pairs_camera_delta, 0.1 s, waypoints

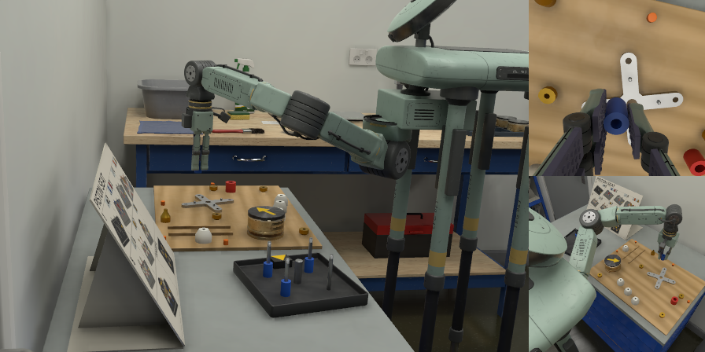R -183 -38 1781, -6 97 26, -37 -26 89, 18. Base. Camera 1415, 5 -97 -25

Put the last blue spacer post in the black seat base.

position x=+31 y=+13 z=-48 rotation rx=-0.2 ry=+0.2 rz=-0.4 grip=-9 | base forward=+0 left=+0 turn_left=+0.0
